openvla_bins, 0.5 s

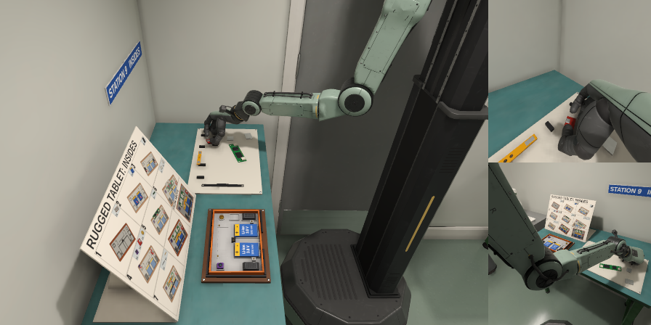R -139 -90 1339, -45 82 36, -44 -55 71, 16, tips 22 32 129, 23 81 131, 8 52 89, -13 49 80. Camera 761, 3 -79 -61

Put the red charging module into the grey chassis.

127 133 133 128 128 127 34 128 129 128 128 128 128 128 128 128 128 128 128
